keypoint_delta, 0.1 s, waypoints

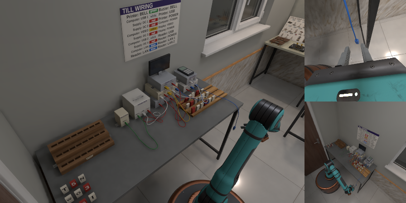R 736 1129 1044, -48 66 58, 77 0 64, 34. Camera 1807, 0 64 77, 100 0 0

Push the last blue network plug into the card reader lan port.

R493512507501501502501501501
